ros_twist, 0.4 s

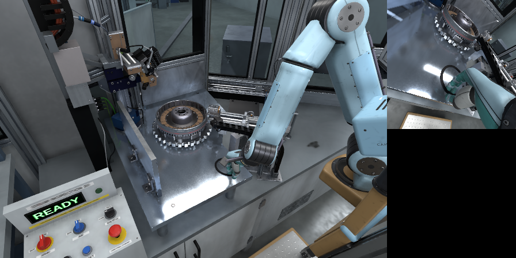R 472 250 41, -8 2 -100, 97 -21 -8, 3, tips 15 38 124, 24 55 126, 7 57 125, -10 42 56, -22 42 51. Camera 64 657 727, 67 -38 -64, -50 -87 0

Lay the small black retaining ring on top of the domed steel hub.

twist: {linear: {x: 0.014, y: 0.008, z: 0.015}, angular: {x: -0.03, y: -0.08, z: 0.02}}
gripper: {position: 0.000}
thumb: {thumb_x: 0.000, thumb_y: 0.000, thumb_z: 0.000}
index: {index_x: 0.000, index_y: 0.000, index_z: 0.000}
middle: {middle_x: 0.000, middle_y: 0.000, middle_z: 0.000}
ring: {ring_x: 0.000, ring_y: 0.000, ring_z: 0.000}
little: {little_x: 0.000, little_y: 0.000, little_z: 0.000}
